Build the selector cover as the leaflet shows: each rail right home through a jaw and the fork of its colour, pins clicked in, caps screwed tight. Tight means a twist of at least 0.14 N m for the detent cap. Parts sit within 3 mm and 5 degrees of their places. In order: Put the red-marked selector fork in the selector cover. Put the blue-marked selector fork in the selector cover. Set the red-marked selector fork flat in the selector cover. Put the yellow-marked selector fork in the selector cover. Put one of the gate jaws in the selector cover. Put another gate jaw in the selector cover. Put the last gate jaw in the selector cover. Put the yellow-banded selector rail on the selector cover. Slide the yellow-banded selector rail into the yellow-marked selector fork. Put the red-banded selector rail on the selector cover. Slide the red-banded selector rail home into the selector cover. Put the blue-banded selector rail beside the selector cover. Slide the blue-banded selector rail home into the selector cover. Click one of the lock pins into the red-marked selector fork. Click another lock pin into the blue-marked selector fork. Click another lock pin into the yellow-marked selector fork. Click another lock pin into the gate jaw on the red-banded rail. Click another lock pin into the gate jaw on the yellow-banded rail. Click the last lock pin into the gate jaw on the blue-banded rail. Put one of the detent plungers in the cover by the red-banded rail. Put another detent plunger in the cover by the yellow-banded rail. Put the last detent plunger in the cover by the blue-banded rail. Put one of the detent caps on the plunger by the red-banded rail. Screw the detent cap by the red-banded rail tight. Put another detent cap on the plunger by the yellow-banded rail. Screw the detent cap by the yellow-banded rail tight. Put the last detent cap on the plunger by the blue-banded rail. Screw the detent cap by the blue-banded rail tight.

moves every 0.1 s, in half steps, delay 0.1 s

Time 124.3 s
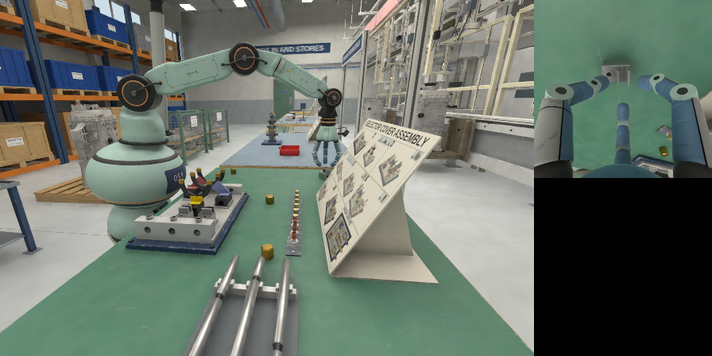C517 R560563501499600500486500401042t500471646i525515646m475515646e481467489

R500534500
R500522500
R500510500
hold
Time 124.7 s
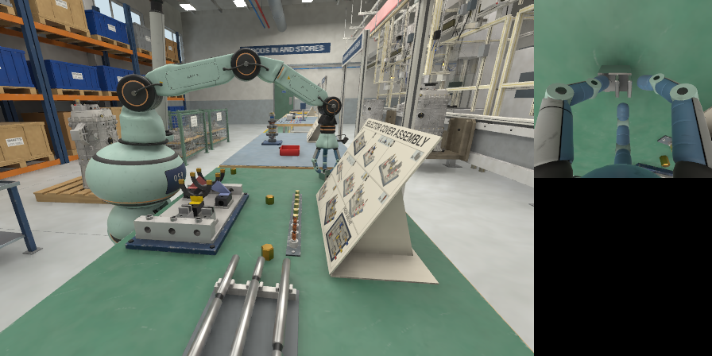C517 R560568501499600500486499401042t500471646i525515646m475515646e482470489

hold
Rt500505500i495497500m505497500
Rt500511500i490494500m510494500
Rt500499500i490494500m510494500
Rt500498500
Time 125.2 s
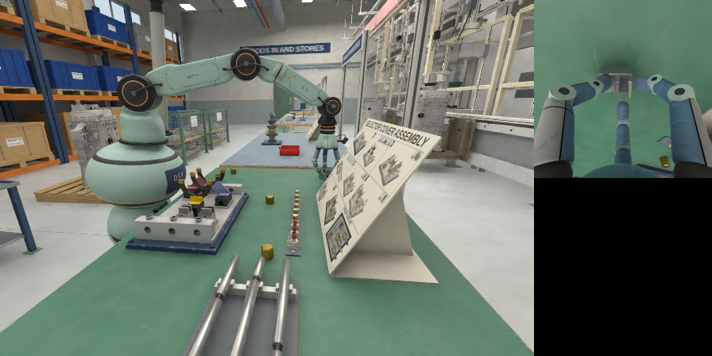C517 R560568501499600500486500401028t500478646i519511647m481511647e482470489

Rt500504499i496498498m503498498
Rt500510497i495497496m504497496
Rt500508498i496497497m503498498
Rt500504499i498497498m501500499
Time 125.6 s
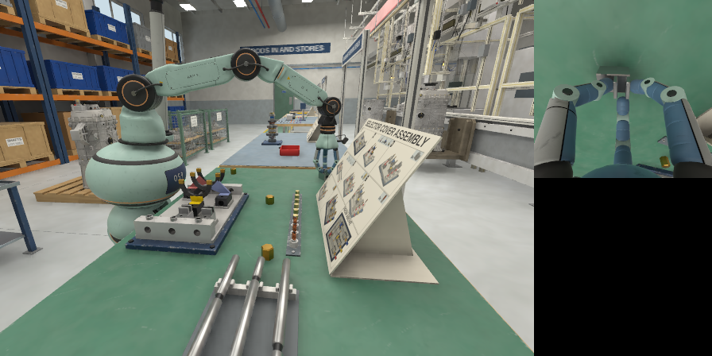C517 R560568501499600500486500401019t500480646i515510645m487507644e482470489

Rt500504499i497496498m501500500
Rt500505498i495495497m503499499
Rt500506497i494494496m504498498
R500496500t500506498
